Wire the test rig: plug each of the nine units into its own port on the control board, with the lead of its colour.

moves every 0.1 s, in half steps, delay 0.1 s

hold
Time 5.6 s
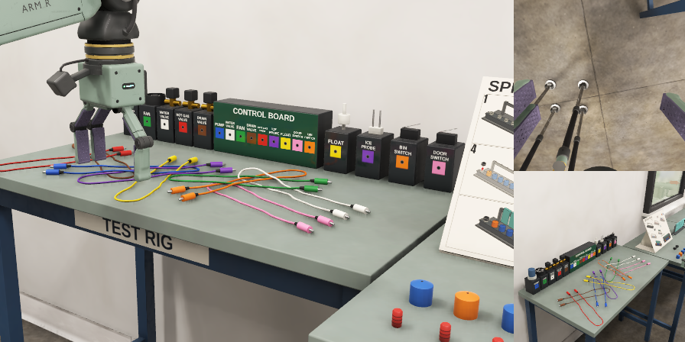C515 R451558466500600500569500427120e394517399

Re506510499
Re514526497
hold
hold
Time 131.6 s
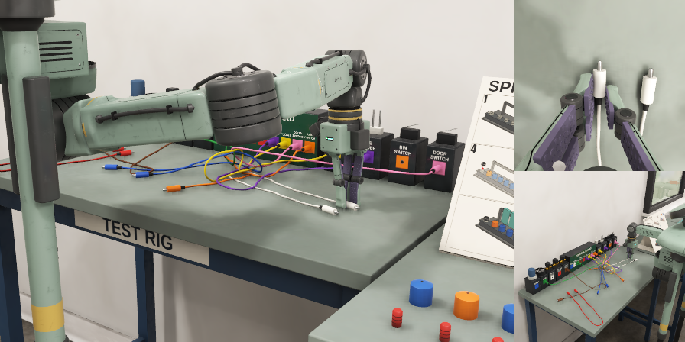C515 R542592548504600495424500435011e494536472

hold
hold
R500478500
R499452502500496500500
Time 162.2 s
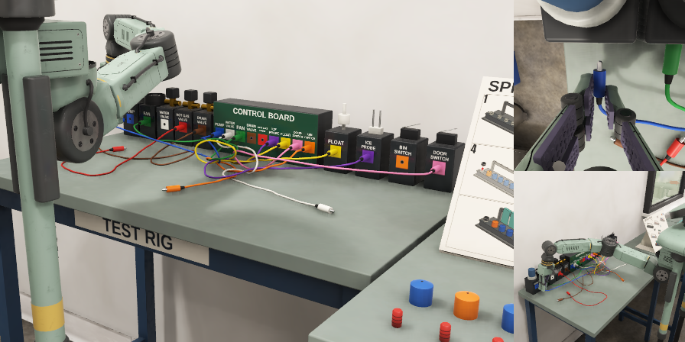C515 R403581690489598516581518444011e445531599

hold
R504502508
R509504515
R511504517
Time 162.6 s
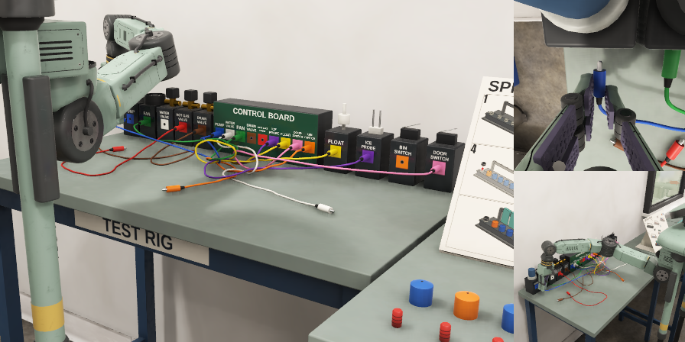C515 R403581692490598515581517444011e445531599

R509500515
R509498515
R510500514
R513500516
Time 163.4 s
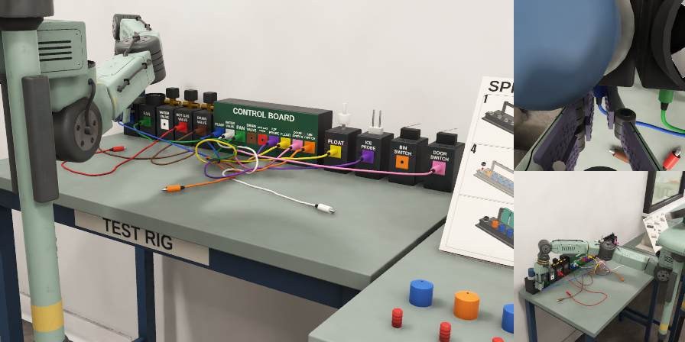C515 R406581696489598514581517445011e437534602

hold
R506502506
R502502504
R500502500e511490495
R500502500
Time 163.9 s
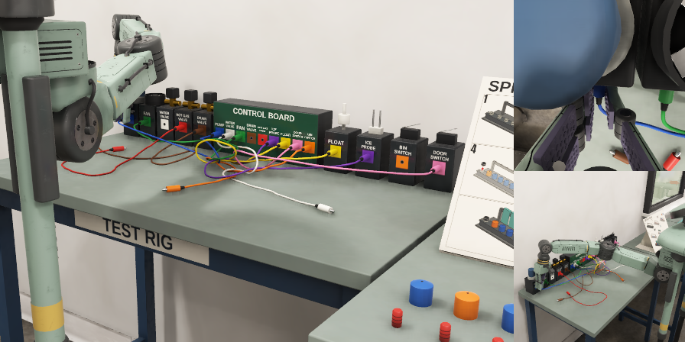C515 R406581696489598515582517445011e438534601

hold
hold
R500502500500502500510
hold
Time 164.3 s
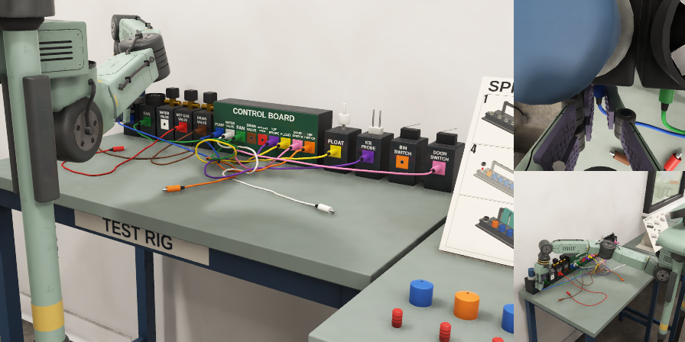C515 R406581696490598516581517445011e439533601

R500502500500500500500
hold
hold
hold
hold
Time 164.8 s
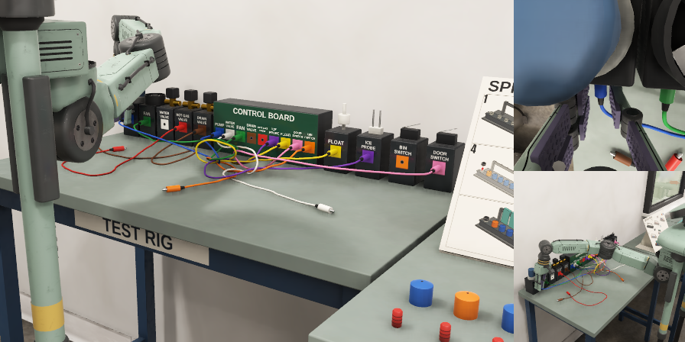C515 R406582696490598516581517444021e439533601

hold
R496474495
R493448486500502500500
R495434461498508496500
R502440435494514494500
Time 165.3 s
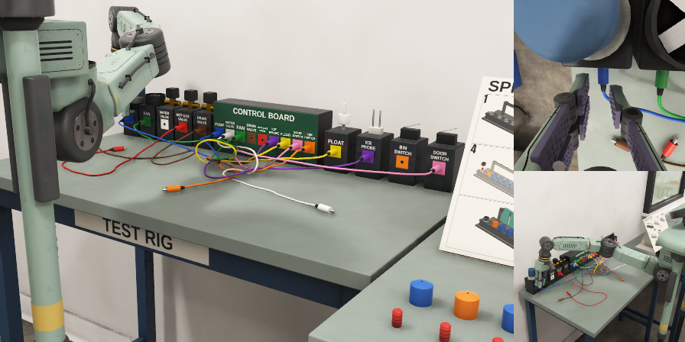C515 R405574694490598516580517443021e439530600

R512468405491520492500
R519500381488526490500
R523526374488528490500
R524540384487528491500e574512460
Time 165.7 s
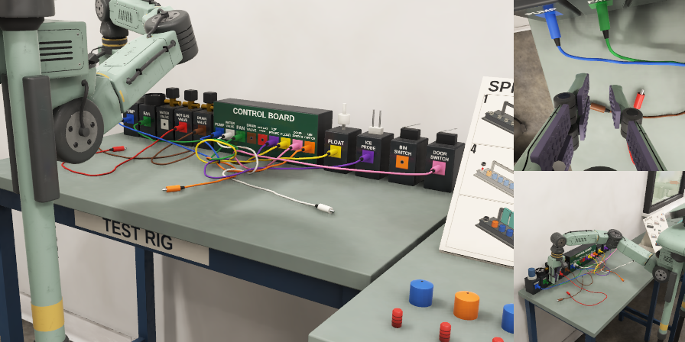C515 R408569675499599512573509432021e455521591

R515548419487520494500e549530480
R508548455492512497500e526526493
R502530482
hold
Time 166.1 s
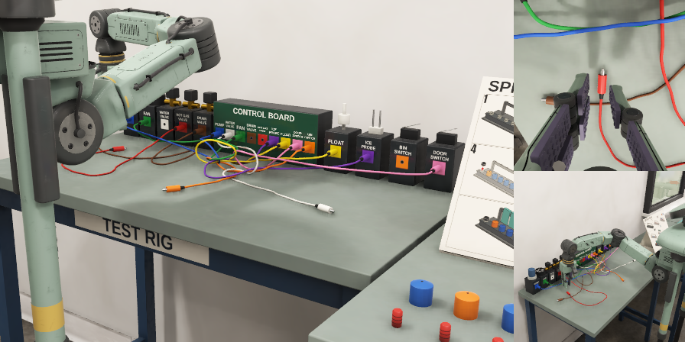C515 R411578657505600506562501421021e467524585

R500502500498500499500
R500502500
R498502499
R494510494500502500500
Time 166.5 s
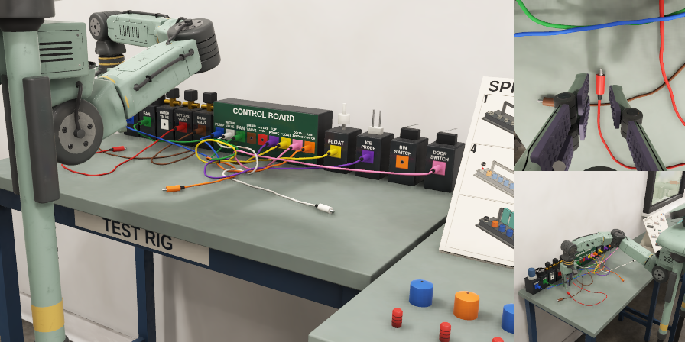C515 R412579657506600505561500421021e467525585

R486524488500504500500
R484540487500506500500
R483552489499506502500
R490548493
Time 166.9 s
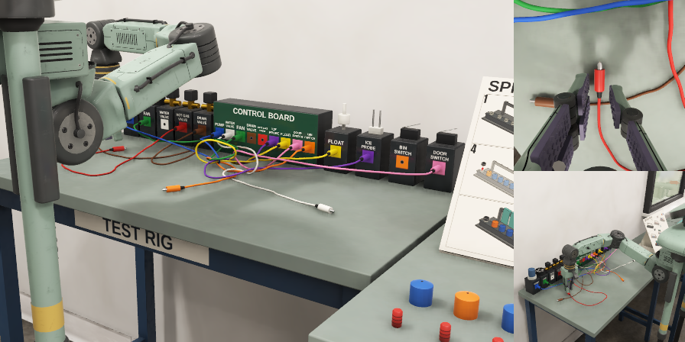C515 R409584654506600504559500419022e467527586

R497536498e503512502
R502518501
hold
hold
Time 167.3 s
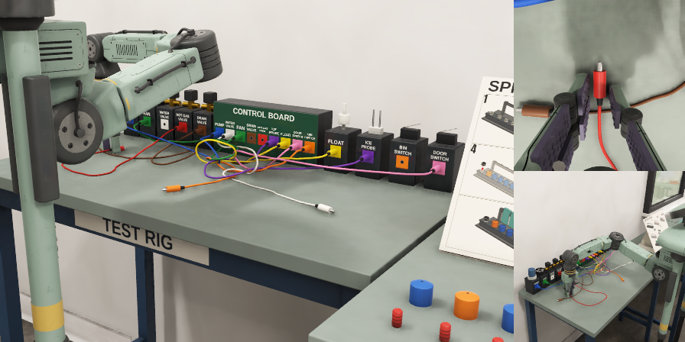C515 R408592654505600504558500418021e468530587

R500502500500500500478
hold
hold
hold
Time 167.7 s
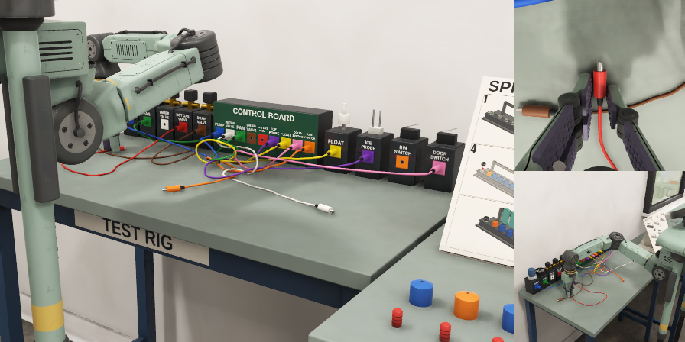C515 R408592654505600504558500418012e468530587

hold
hold
hold
hold
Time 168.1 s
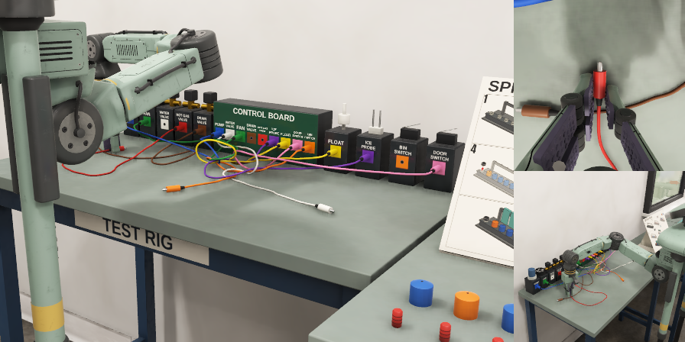C515 R408592654505600504558500418011e468530587

hold
hold
R500478500
R503454499
R513426494501496498500
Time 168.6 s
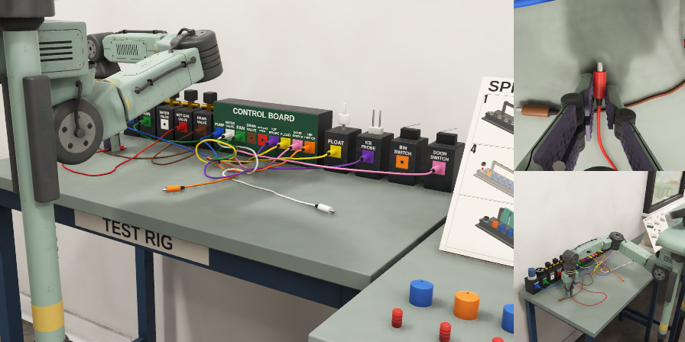C515 R408591654505600504558500418011e468529586

R529408488500492500500e509456475
R557412475500488500500e529456457
R582430466498488499500e547470443
R599446460498488499500e557482435
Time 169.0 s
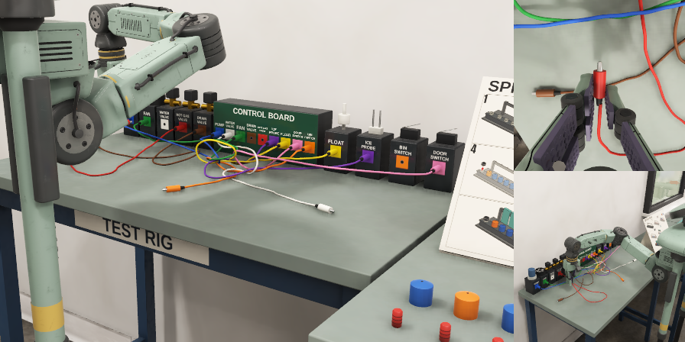C515 R415573651505600505562501422011e471521580

R607456458498488499500e559488429
R609470454498488499500e557496425
R609482454497488501500e554504425
R611494456497488501500e551512426
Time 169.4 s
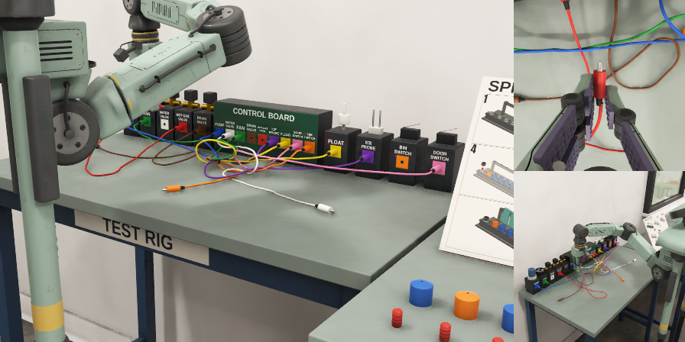C515 R438563642505600505569500428011e484518565

R611506456498488499500e547520428
R608520456501488498500e543526428
R608532456500488500500e541532427
R605540457500488500500e535534432
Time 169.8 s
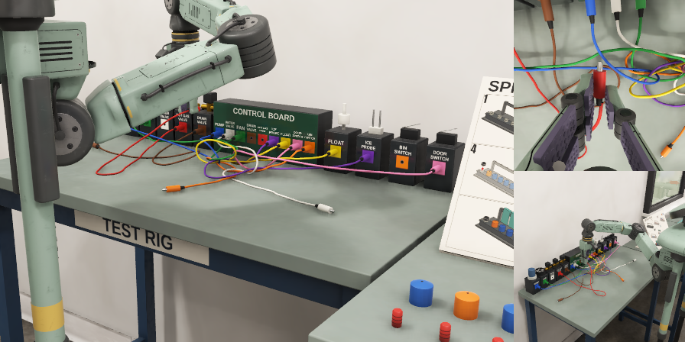C515 R462564632504600506576500435011e496523548

R605546461498488499500e530536436
R599552474498490499500e522538452
R588554491498492499500e515536469
R564546509e508530496
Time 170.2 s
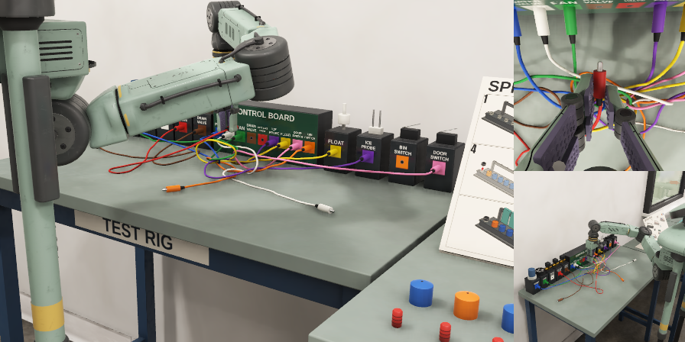C515 R485574625503600505581501442011e502531535

R535534520501498498500e501516513
R513518516
hold
R500500500
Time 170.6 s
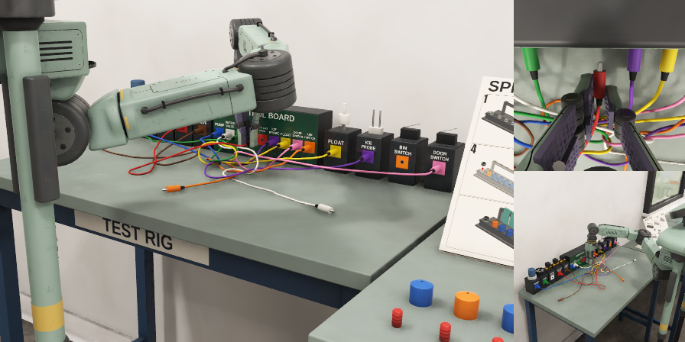C515 R495582627504600505583500444011e503535535

hold
R501500503
R504500508
R510500514
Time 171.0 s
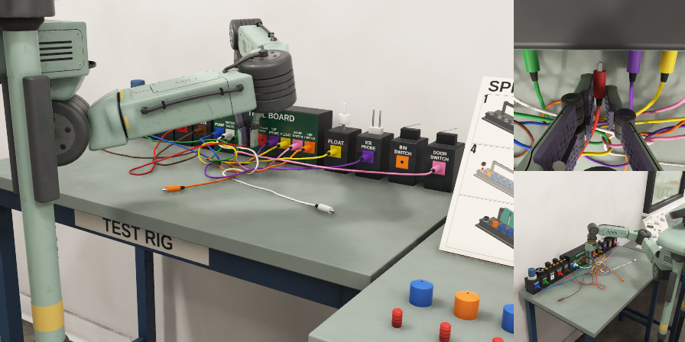C515 R495582627504600506583500444011e503535535

R511500517
R509500515
R512500515
R512500515
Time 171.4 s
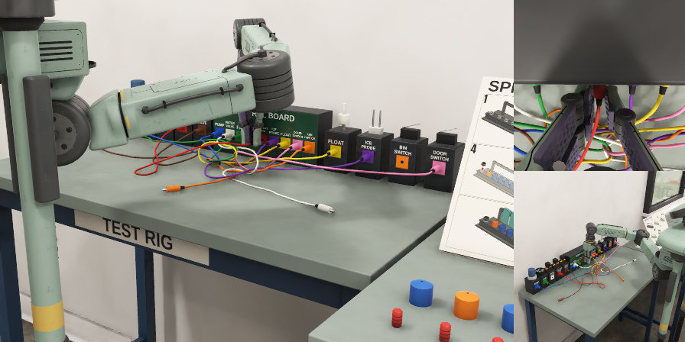C515 R497582631504600506583500444011e503536538

R512500518
R515502522
R512502518
hold
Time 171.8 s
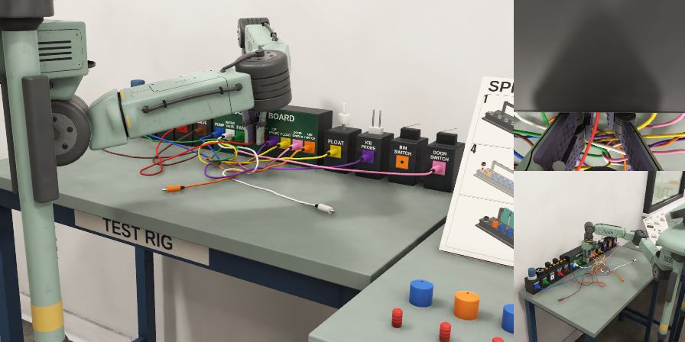C515 R499581633503600504583500444011e502536542

hold
R506502506
R503502502
R502500501
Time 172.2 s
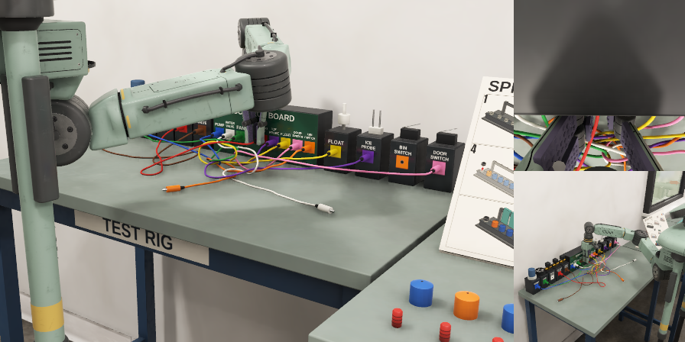C515 R499582633503600505583500444011e502536542

R500500500
hold
R500500500
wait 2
R500500500500500500511
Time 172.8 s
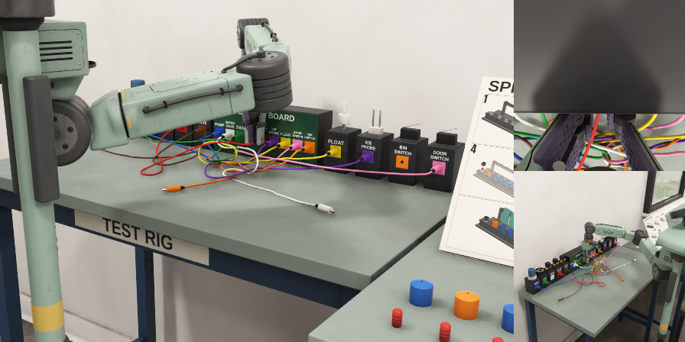C515 R499582633504600506583500444011e502536541

hold
hold
hold
hold
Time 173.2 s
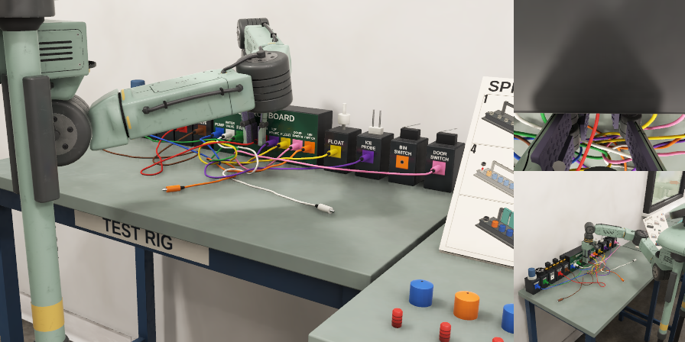C515 R499582633504600506583500444023e502536541

hold
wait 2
R496476495
R489450491e494468494
R467432495500490500500
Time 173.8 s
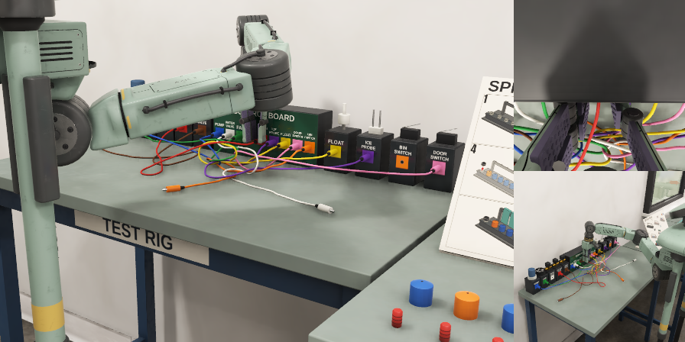C515 R498578632504600506583500444022e502536540

R442432505500478500500
R409456522500468500500
R385484537500462500500e479488553
R375502545500458500500e474494564
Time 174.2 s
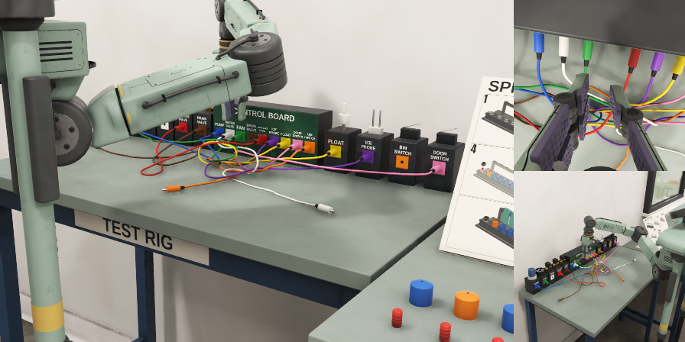C515 R482566635503600507592500460022e499529544

R377508546500458500500e470498567
R374510546499458502500e464504577
R374508546500458500500e458504578
R374508546502458501500e453502575
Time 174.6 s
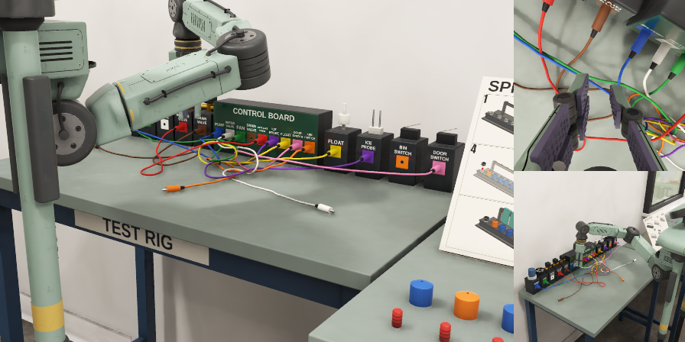C515 R458568643501600507599500487022e493528559

R374508546502458501500e445502576
R378508544500458500500e439508577
R373508543500456500500e431506576
R380508543502460501500e428506570
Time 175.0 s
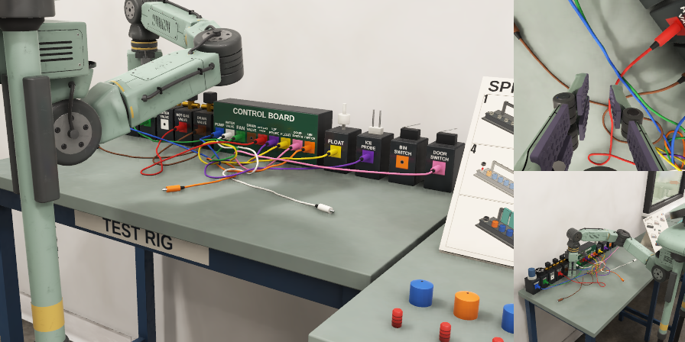C515 R427570654499600506597499523022e480529576

R380510543502460501500e422508568
R383518543502460501500e418512563
R390528540502462501500e422516554
R424536529502472501500
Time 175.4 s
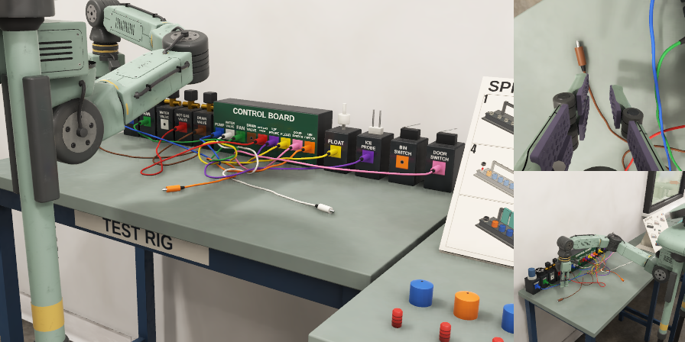C515 R400573663497600506585500552022e462531591

R460538517502484501500
R486526507
R497508501
R501500498500500500500
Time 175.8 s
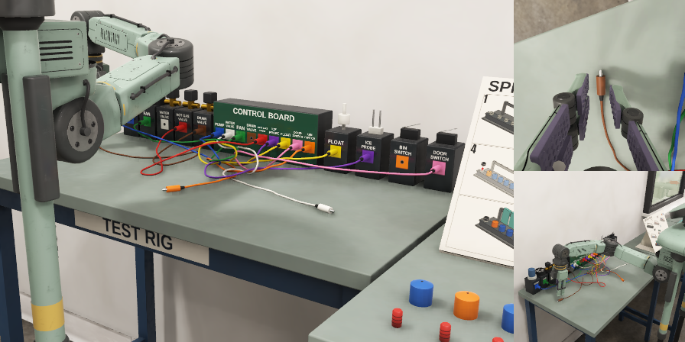C515 R392579666496600505579500561022e454535596

hold
hold
R506512494
R515524488500498500500
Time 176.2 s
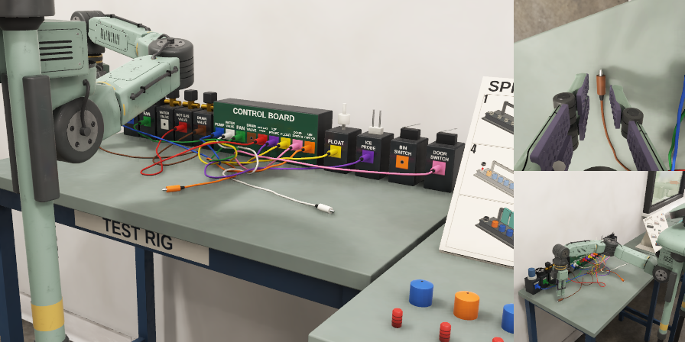C515 R392579666496600505579500561022e454535596

R520540484500494500500
R517552485500494500500e529522488
R511550491500496500500
R501534498
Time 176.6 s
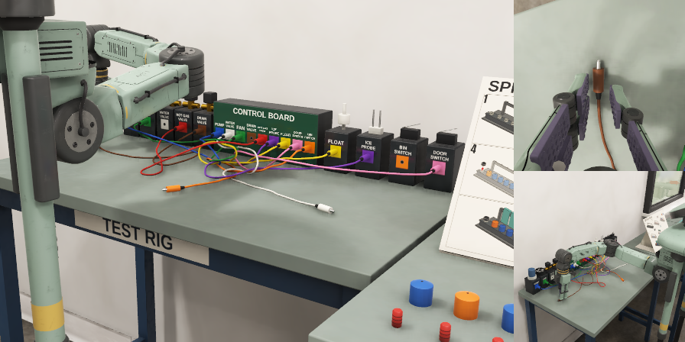C515 R396589663496600505577500563022e459539594

R500518500
hold
R500502500
hold
R500502500500500500478
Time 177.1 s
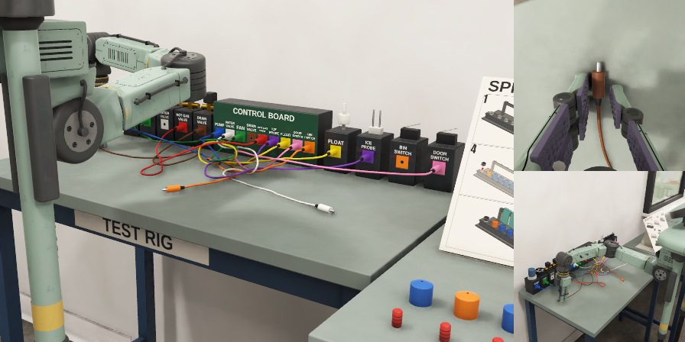C515 R396592663496600505577500564022e460541594

hold
hold
hold
hold
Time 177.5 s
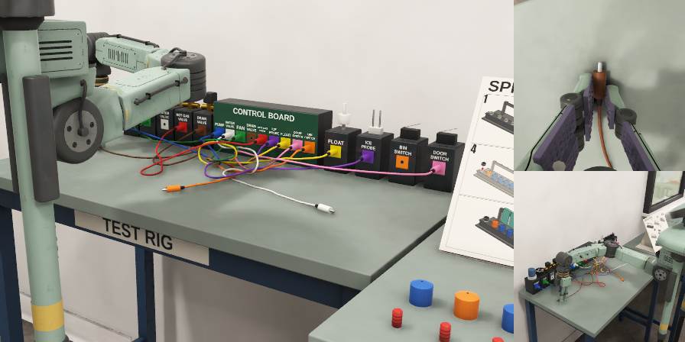C515 R396592662496600505577500564012e460541594

hold
hold
hold
hold
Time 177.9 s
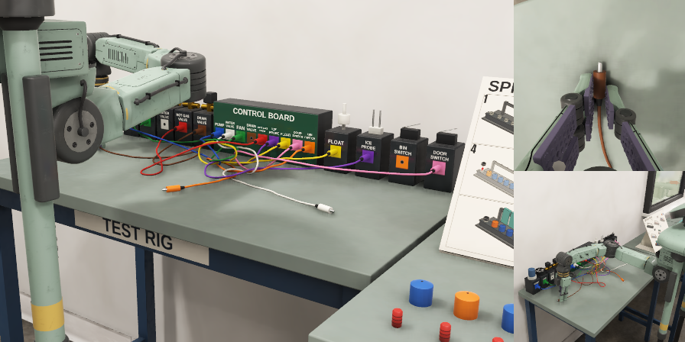C515 R396592663496600505577500564011e460541594

hold
R500476500
R503448499500504500500
R517420492500518500500e506456487
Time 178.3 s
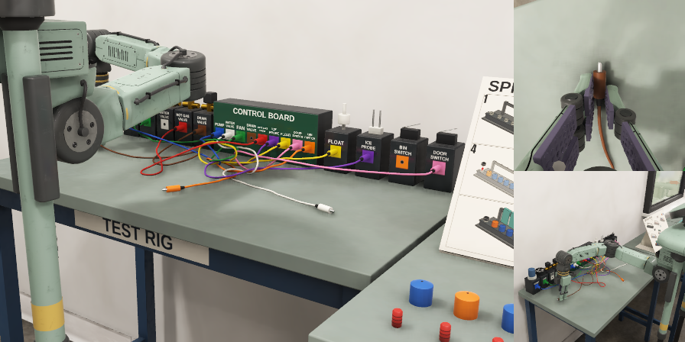C515 R396589663496600505577500564011e460541594

R537404484500534500500e518446476
R566412472500540500500e540450461
R590436461499542502500e559462448
R603452456497542501500e567472439
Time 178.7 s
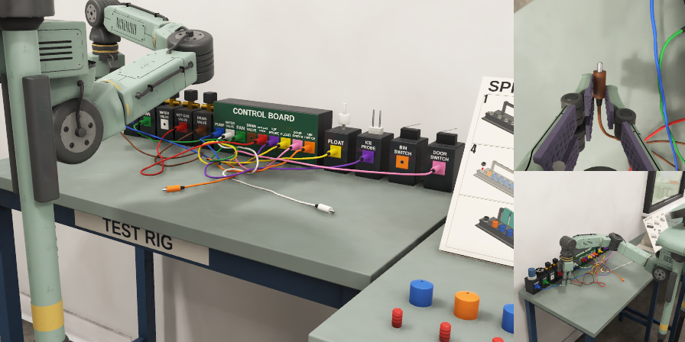C515 R407570658497600507591500542011e465530589

R605462454498542499500e563480436
R610472453498542499500e563484429
R613482452497542501500e561490425
R617494450498544499500e559494421
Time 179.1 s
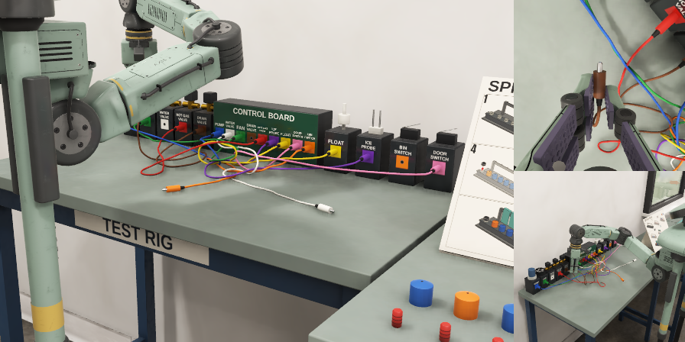C515 R431562648499600507599500511011e480525574

R614506451498544499500e554502421
R615520449500542500500e553512420
R614530451500540500500e547516421
R607538453498542499500e538518427
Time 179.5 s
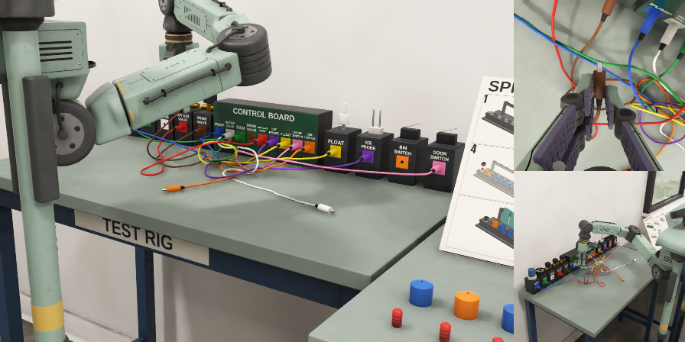C515 R456565637501600508598501478011e493526556

R607544458498544499500e533520428
R602550469500540500500e525522444
R598554483500536500500e519528460
R573548502498522499500e510524485
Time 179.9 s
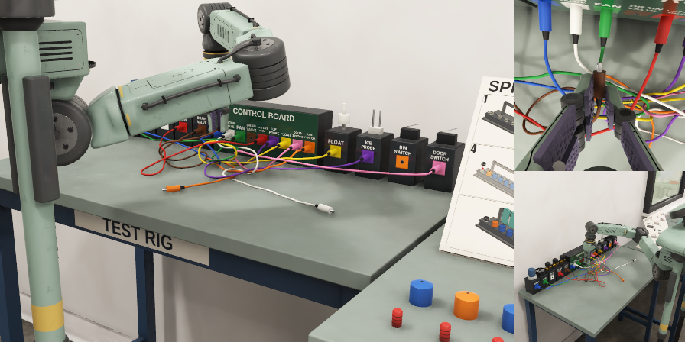C515 R477573630503600506588500452011e501531541

R543538519e501516510
R517520518
R504506508501500498500
hold
